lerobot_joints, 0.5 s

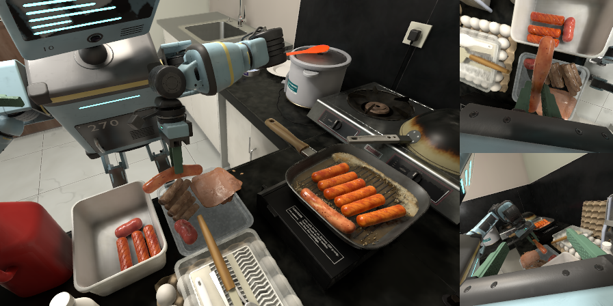R joints 69 48 8 138 -75 64 6, 383 -180 397, 39 92 -7, 92 -39 -4, 110. L joints 145 40 -97 124 -85 77 -3, 451 115 207, 31 -13 -94, -95 -7 -30, 20. Torso joints 378. Camera 911 63 640, -69 30 -66, 41 91 -2
{"right_j1.pos": 69.4, "right_j2.pos": 47.9, "right_j3.pos": 8.3, "right_j4.pos": 137.6, "right_j5.pos": -75.4, "right_j6.pos": 64.0, "right_j7.pos": 5.9, "right_grip.pos": 100, "left_j1.pos": 145.5, "left_j2.pos": 40.0, "left_j3.pos": -97.3, "left_j4.pos": 123.8, "left_j5.pos": -84.9, "left_j6.pos": 77.4, "left_j7.pos": -2.7, "left_grip.pos": 18, "t1.pos": 378.3}

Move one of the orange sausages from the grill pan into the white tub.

{"right_j1.pos": 69.5, "right_j2.pos": 47.9, "right_j3.pos": 8.2, "right_j4.pos": 137.6, "right_j5.pos": -75.4, "right_j6.pos": 64.0, "right_j7.pos": 5.9, "right_grip.pos": 100, "left_j1.pos": 139.9, "left_j2.pos": 20.4, "left_j3.pos": -94.3, "left_j4.pos": 107.4, "left_j5.pos": -67.6, "left_j6.pos": 78.6, "left_j7.pos": -1.0, "left_grip.pos": 17, "t1.pos": 378.1}
